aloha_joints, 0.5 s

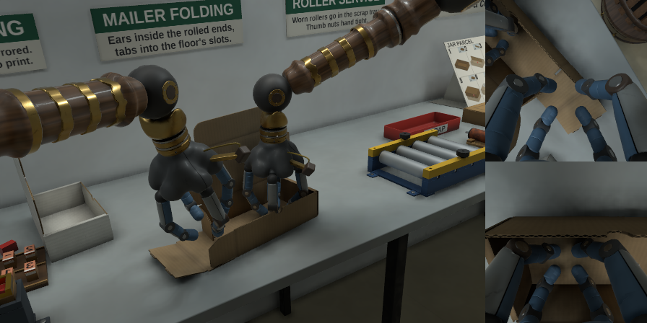R joints 29 63 -115 88 60 -65 18, 611 -61 821, 4 0 -100, 59 81 3, 32, tips 0 -25 178, 26 0 178, 0 26 179, -26 0 179. L joints 67 54 -116 115 49 -69 66, 532 141 898, 13 -27 -96, -98 -16 -8, 47, tips 0 33 179, 33 0 179, 0 -34 179, -36 0 179. Torso joints 527. Base. Camera -94 362 1283, 83 -41 -38, -47 -88 -8
[1.165, 0.936, -2.017, 2.005, 0.849, -1.208, 1.158, 0.24, 0.000, 0.033, 0.179, 0.033, 0.000, 0.179, 0.000, -0.034, 0.179, -0.036, 0.000, 0.179, 0.510, 1.106, -2.015, 1.529, 1.039, -1.139, 0.306, 0.16, 0.000, -0.025, 0.178, 0.026, 0.000, 0.178, 0.000, 0.026, 0.179, -0.026, 0.000, 0.179, 0.527, 0.000, 0.000, 0.000]

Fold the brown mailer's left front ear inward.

[1.143, 0.932, -2.017, 2.009, 0.823, -1.235, 1.186, 0.22, 0.000, 0.032, 0.179, 0.032, 0.000, 0.179, 0.000, -0.031, 0.179, -0.031, 0.000, 0.179, 0.511, 1.092, -2.028, 1.520, 1.011, -1.119, 0.319, 0.23, 0.000, -0.038, 0.183, 0.044, 0.011, 0.185, 0.000, 0.026, 0.179, -0.027, 0.000, 0.179, 0.526, 0.000, 0.000, 0.000]
